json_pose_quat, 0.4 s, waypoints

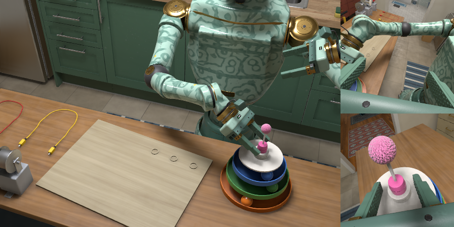R 597 168 177, 26 83 -50, 95 -31 -2, 56. L 399 199 348, 3 -90 -44, -100 -4 1, 110. Camera 1498 162 1043, -72 -22 -65, -29 96 -1
{"right": {"position": [0.597, 0.168, 0.177], "rotation": [0.299, -0.703, -0.507, -0.399], "gripper": 0.056}, "left": {"position": [0.399, 0.199, 0.348], "rotation": [0.371, 0.615, -0.584, 0.378], "gripper": 0.110}}

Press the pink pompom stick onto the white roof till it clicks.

{"right": {"position": [0.581, 0.119, 0.211]}}
